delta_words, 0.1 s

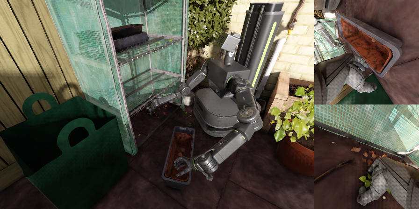R -132 958 1221, -20 98 -10, -44 0 90, 30, tips 13 10 91, 13 69 91, 5 37 63, -9 34 56, -18 33 50. L 81 766 464, -78 59 -20, -5 -37 -93, 46, tips 13 -10 104, 18 -69 105, 3 -69 105, -10 -69 102, -24 -70 92. Camera 962, -2 57 82, 100 4 0

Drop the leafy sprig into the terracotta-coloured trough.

R down 5 away 1 tipaway 0 open 1t500500500i500500500m500500500r500500500l500500500 L right 0 open 1t500500500i500499500m500500500r500500500
